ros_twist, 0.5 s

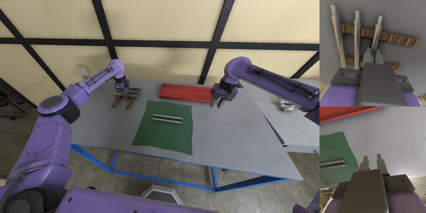R 552 -233 111, 0 0 -100, -2 -100 0, 26. L 657 328 25, 3 0 -100, -100 2 -3, 13. Base. Head 8 48. Camera 128 11 529, 66 9 -74, 14 -99 0

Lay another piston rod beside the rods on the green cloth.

right_twist: {linear: {x: 0.000, y: 0.000, z: 0.000}, angular: {x: 0.00, y: 0.00, z: 0.00}}
right_gripper: {position: 0.026}
left_twist: {linear: {x: -0.017, y: -0.046, z: 0.081}, angular: {x: 0.00, y: 0.00, z: 0.00}}
left_gripper: {position: 0.006}
cmd_vel: {linear: {x: 0.000, y: 0.000}, angular: {z: 0.000}}
head: {pan: 0.00, tilt: 0.00}
